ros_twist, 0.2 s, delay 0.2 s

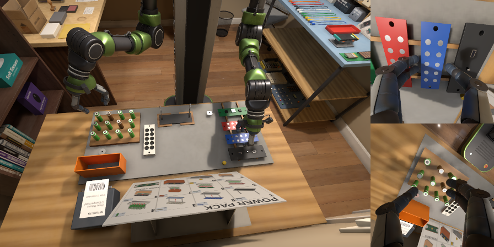R 445 -482 164, 0 0 -100, -60 80 0, 56, tips 0 -37 145, 12 36 147, -12 36 147. L 577 123 36, -2 0 -100, 100 0 -2, 53, tips 0 35 145, 12 -34 147, -12 -34 147. Base. Camera 900 -199 688, -54 9 -84, 12 99 3

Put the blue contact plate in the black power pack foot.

right_twist: {linear: {x: 0.000, y: 0.000, z: 0.000}, angular: {x: 0.00, y: 0.00, z: 0.00}}
right_gripper: {position: 0.056}
right_thumb: {thumb_x: 0.000, thumb_y: 0.000, thumb_z: 0.000}
right_index: {index_x: 0.000, index_y: 0.000, index_z: 0.000}
right_middle: {middle_x: 0.000, middle_y: 0.000, middle_z: 0.000}
left_twist: {linear: {x: 0.002, y: -0.001, z: -0.010}, angular: {x: 0.00, y: 0.00, z: 0.00}}
left_gripper: {position: 0.052}
left_thumb: {thumb_x: 0.000, thumb_y: 0.000, thumb_z: 0.000}
left_index: {index_x: 0.000, index_y: 0.000, index_z: 0.000}
left_middle: {middle_x: 0.000, middle_y: 0.000, middle_z: 0.000}
cmd_vel: {linear: {x: 0.000, y: 0.000}, angular: {z: 0.00}}
